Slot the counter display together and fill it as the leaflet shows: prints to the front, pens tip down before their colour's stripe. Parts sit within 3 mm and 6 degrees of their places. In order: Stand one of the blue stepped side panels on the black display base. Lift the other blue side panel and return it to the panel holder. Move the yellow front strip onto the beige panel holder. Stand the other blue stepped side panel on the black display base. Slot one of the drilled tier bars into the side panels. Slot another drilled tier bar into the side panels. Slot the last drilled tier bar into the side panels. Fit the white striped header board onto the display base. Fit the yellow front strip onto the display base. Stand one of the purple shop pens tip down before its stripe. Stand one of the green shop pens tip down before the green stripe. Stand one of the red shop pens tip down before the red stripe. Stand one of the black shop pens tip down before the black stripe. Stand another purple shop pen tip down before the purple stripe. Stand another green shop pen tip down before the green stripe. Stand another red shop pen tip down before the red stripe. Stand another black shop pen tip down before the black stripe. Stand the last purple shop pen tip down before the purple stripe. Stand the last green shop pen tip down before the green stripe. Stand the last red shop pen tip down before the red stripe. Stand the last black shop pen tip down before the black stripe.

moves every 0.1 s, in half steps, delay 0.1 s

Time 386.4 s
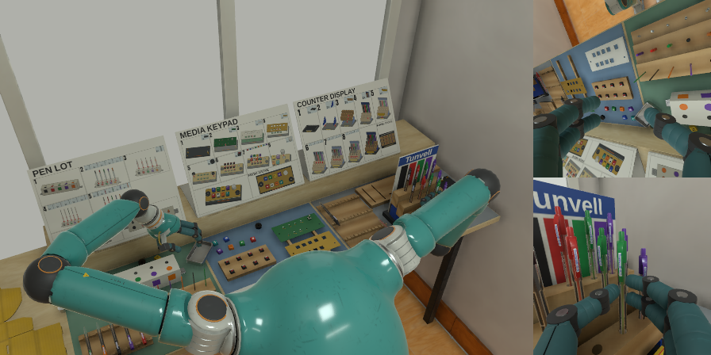C539 R647785574522500598598498478005t500489645i512512646m488511647e643712501 L447760493545586523412547493049t500534645i512467647m488468646e395697411

R497502492
R499502499
R501502507
R503502511
R501502504
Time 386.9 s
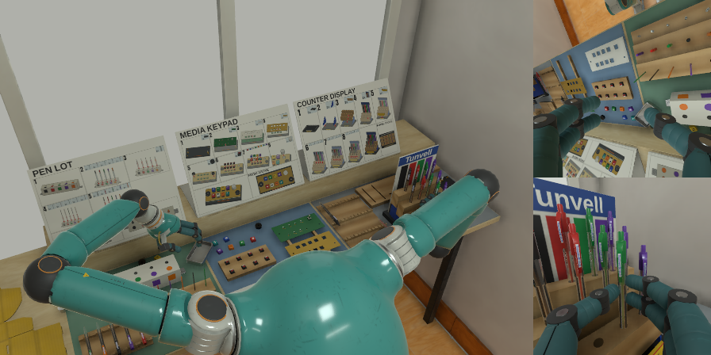C539 R647785573522500598598498478005t500489645i512512646m488511647e643712502 L447760493545586523412547493049t500534645i512467647m488468646e395697411

R499502496
R497502492
R499502493
R501502501
R503502508e504502496
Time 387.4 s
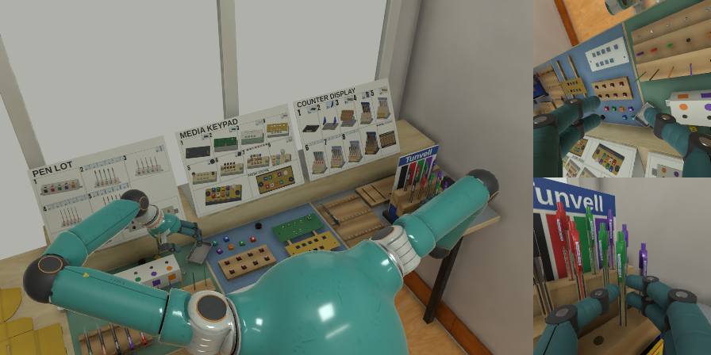C539 R647786573522500598598498478005t500489645i512512646m488511647e643713502 L447760493545586523412547493049t500534645i512467647m488468646e395697411

R501502510
R503504503
R499508499
R499510496
R500510497
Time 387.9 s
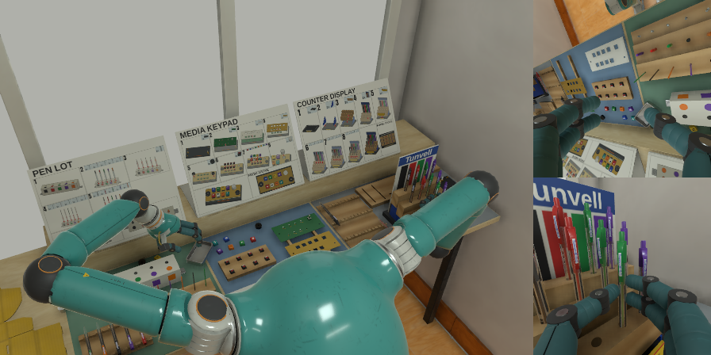C539 R647787574522500598598498478005t500489645i512512646m488511647e643714502 L447760493545586523412547493049t500534645i512467647m488468646e395697411

R499510499
R500508500
hold
R500500500
hold
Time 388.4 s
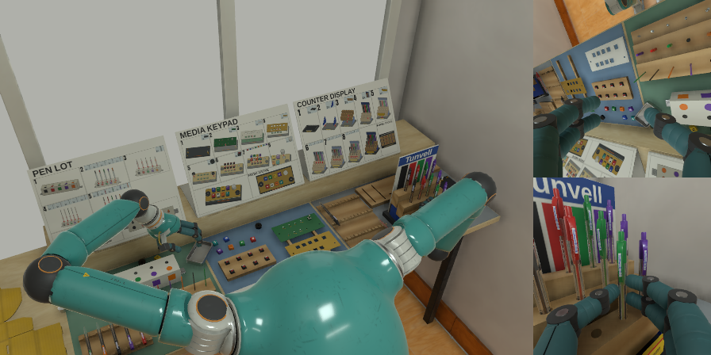C539 R647789574522500598598498478005t500489645i512512646m488511647e642716503 L447760493545586523412547493049t500534645i512467647m488468646e395697411

Rt500509497i500494498m500493497
Rt500504499i500497499m500497499
Rt500499500i500501500m500501500
Rt500498500i500502500m500502500
Rt500497500i500503500m500503500
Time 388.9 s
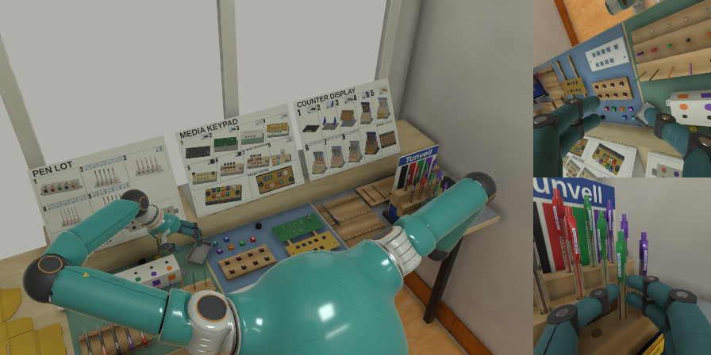C539 R647789574522500598598498478007t500488646i512512646m488512647e642716503 L447760493545586523412547493049t500534645i512467647m488468646e395697411

Ri500503500
Rt500498500i500501500m500502500
Rt500498499
R499500499
R496500482
